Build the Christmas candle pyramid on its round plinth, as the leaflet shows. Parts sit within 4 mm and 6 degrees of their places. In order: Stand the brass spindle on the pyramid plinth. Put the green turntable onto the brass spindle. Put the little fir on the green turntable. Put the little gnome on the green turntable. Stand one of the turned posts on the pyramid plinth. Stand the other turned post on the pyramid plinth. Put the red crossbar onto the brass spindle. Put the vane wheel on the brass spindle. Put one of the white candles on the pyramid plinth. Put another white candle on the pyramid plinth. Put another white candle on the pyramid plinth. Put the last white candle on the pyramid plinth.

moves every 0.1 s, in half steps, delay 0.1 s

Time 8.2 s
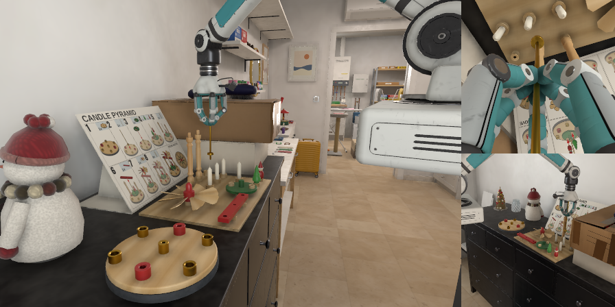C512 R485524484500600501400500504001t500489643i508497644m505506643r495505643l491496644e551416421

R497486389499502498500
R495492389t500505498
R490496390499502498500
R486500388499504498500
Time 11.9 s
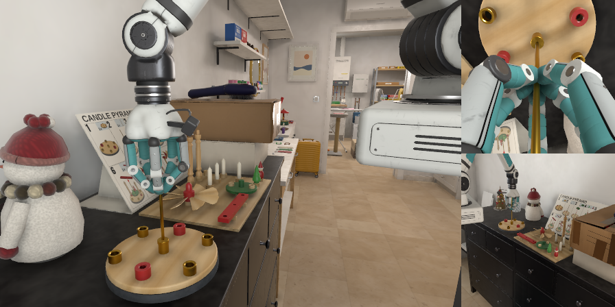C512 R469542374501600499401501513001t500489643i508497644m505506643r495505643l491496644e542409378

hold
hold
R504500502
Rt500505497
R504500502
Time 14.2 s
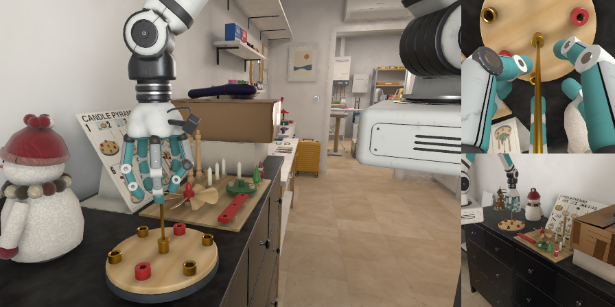C512 R469539374500600499401501513053t500478646i541487654m524533653r476533653l458486654e545407378

R504416502i515495500m509513501r491513501l485495500
R503416500i515495499m509513500r491513500l485495499
R503428500t500502498i515495498m509513499r490513499l485495498
R504446505t500501500i515495498m509513498r490513498l485495498
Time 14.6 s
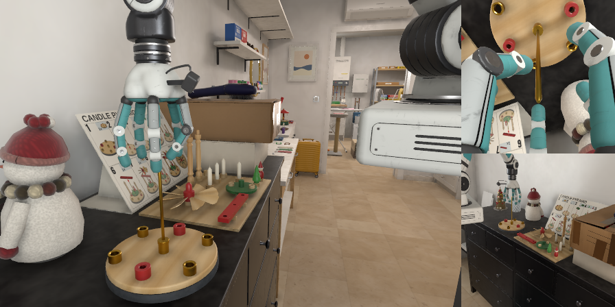C512 R469522374500600499401500513077t500478647i558481654m534547654r466548654l441481654e554401378

R508464512t500499500i515495497m510513497r490513497l485495497
R519474531t500499501i515495496m510513497r491513497l485495496
R533480551i515495496m509512496r491512496l486496496
R547492570i514495495m509512495r492511495l487496495
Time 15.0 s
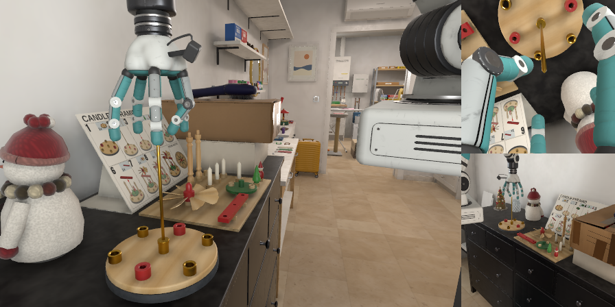C512 R472514379500600499401500513102t500478646i575475651m545563651r454563651l424475651e560399380

R553506584497500500500i512496495m508511495r494508496l489496495
R558524587i509497495m508511494r494508495l491497495
R559538584i509497495m508510494r494509495l490497495
R557550580i509497494m507509494r494509494l490497494
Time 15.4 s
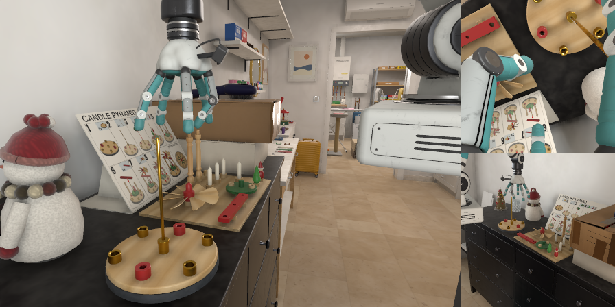C512 R483516396500600497401501513121t500478646i589471645m555575645r447573646l411471645e566397385

R556556578501502502500i510497494r494508494l490497494
R556560575i509497494l492497494
R556562575503502503500t500502499i507498495l493498495
R555564574501504504500t500502498
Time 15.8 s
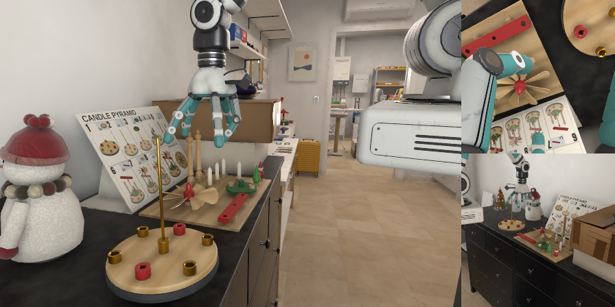C512 R494528413500600497401500514134t500478646i600467639m560582640r441582640l400468639e565397391

R555566574502504506500t500502498l497499498
R555566574504504505500t500500499
R555564574504504505500t500499501
R554562575504506505500
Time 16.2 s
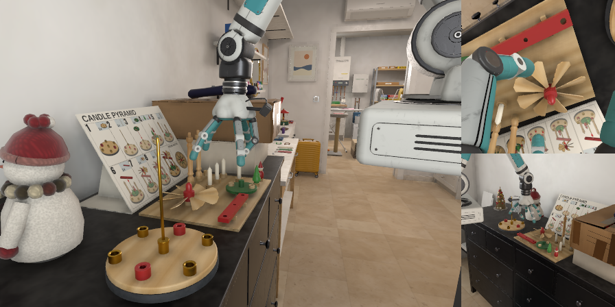C512 R506542429496600498401496517134t500480645i603467636m560583640r440583640l397467636e562401400

R552562577505506506500
R553560578504504505500
R553558578504504505500
R552552577502504506500
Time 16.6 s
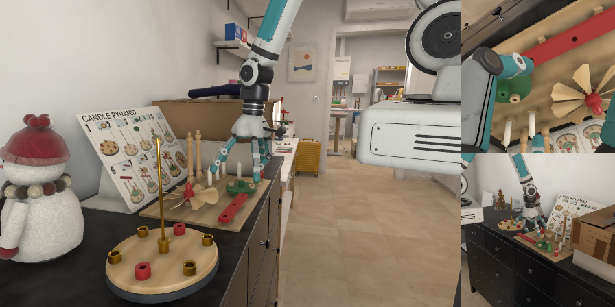C512 R517555445492600500402492520134t500479646i603467636m560583640r440583640l397467636e559406414

R549548573504504505500
R540536563503504503500
R528526545503502503500
R515514524
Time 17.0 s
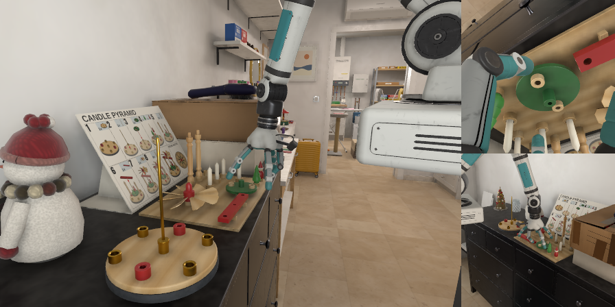C512 R526564460489599502403489523134t500479646i603467636m560583640r440583640l397467636e561412425

hold
hold
hold
hold
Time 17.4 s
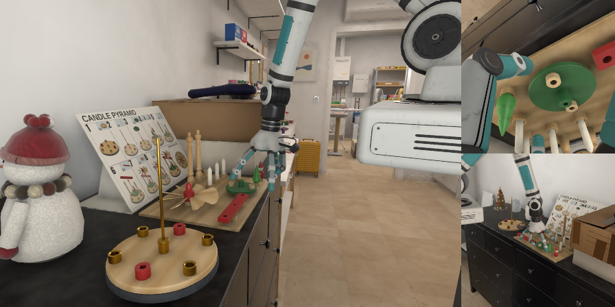C512 R527565462489599503403488522134t500479646i603467636m560583640r440583640l397467636e561412425

hold
R502502499
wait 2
Rt500509501
Rt500512498
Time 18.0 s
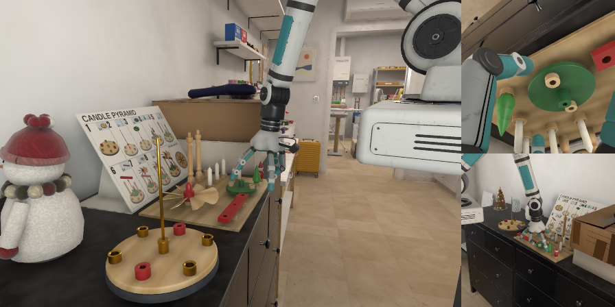C512 R527565462489599503403488522134t500480646i603467636m560583640r440583640l397467636e560412425

Rt500514497
Rt500517492
Rt500516492
Rt500513493
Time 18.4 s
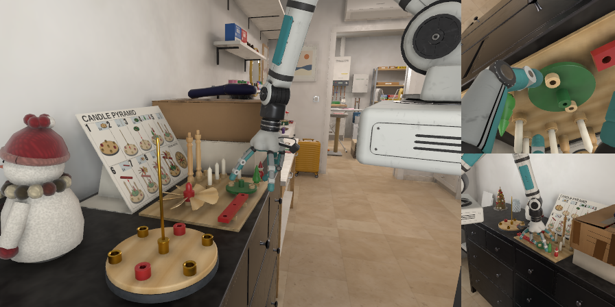C512 R527565462489599503403488522120t500500640i603467636m560583640r440583640l397467636e560412425

hold
Rt500503498
hold
hold
R500516500500502500500
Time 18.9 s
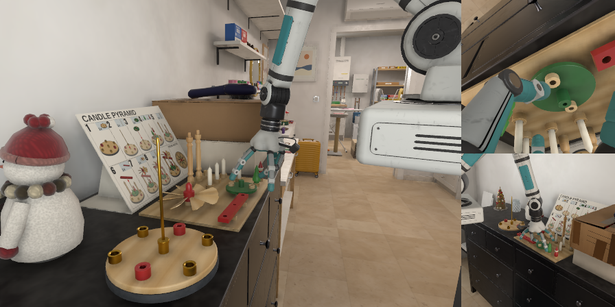C512 R527565462489599503403488522125t500507636i603467636m560583640r440583640l397467636e560412425

R500530500
R500544500
R502548499
R503542500500500500500
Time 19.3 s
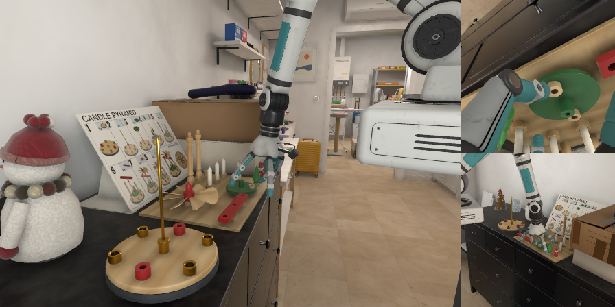C512 R526572462489599503403489523125t500507636i603467636m560583640r440583640l397467636e557418430

R503530500
R502516499
R503506497
hold
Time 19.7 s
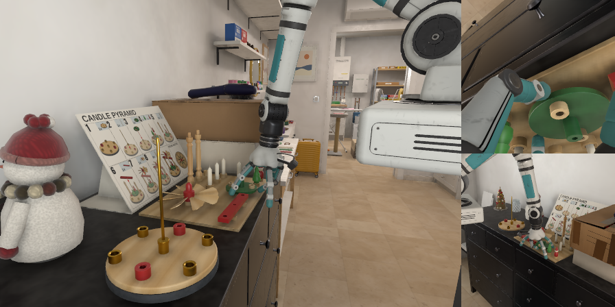C512 R526577462489599503403489523125t500507636i603467636m560583640r440583640l397467636e555421432

hold
Rm496494504r504494505
Rm493491505r508489506
Rm491488507r509488507
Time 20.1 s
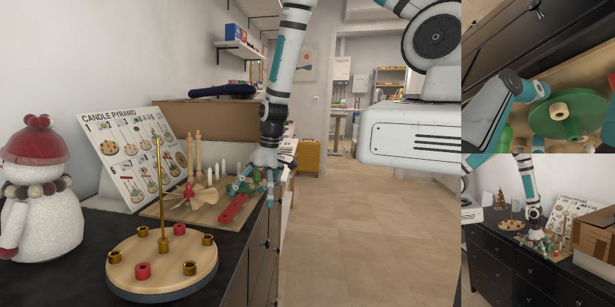C512 R527577462489599503403489523118t500507636i603467636m558579643r443579643l397467636e555421432

Rm491488506r509488506
Rm490488505r510488505
Rm489489505r511489505
Rt500499502m488491504r511491504
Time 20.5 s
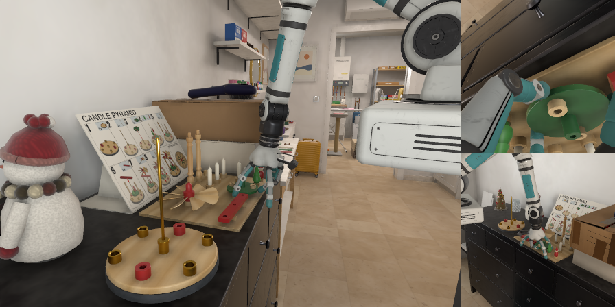C512 R526577462489599503403488523106t500506637i603467636m555571646r446570646l397467636e555421432

Rt500498504m489494504r510494504
hold
Rt500499502r510495503
hold
hold
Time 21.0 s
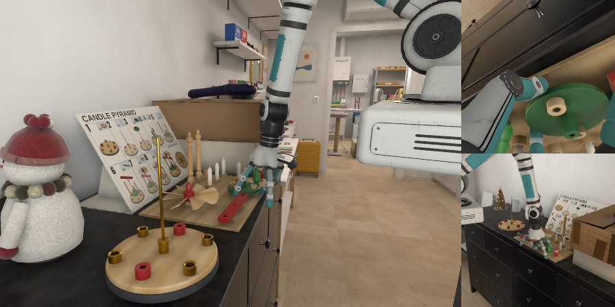C512 R526577462488599503403488523103t500503641i603467636m554570647r446569647l397467636e555421432

R503492497t500501499
R502480496t500502498
R497470484t500503497r510497503
R491464465m490496503
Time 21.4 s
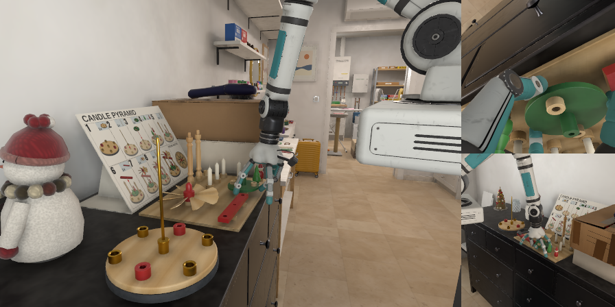C512 R526573460489599503403489523102t500503641i603467636m554569647r446568647l397467636e556417429

R483454446499500498500
R476446431
R471440422
R471438420500498500500
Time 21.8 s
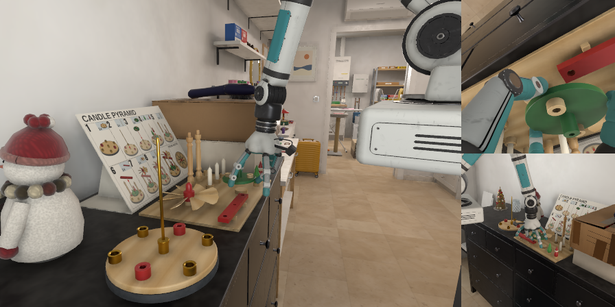C512 R521561447490599503403489524103t500503640i603467636m554569647r446569647l397467636e558408416

R470438418
R468438419497498500500
R467438421497496500500
R468438422
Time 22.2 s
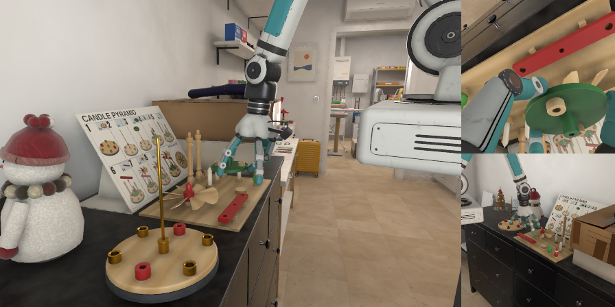C512 R514548429490599502403490522103t500503640i603467636m554569647r446569647l397467636e564399400

R468438422498496501500
R466436424497496500500
R465436422497496500500
R464436423498496501500
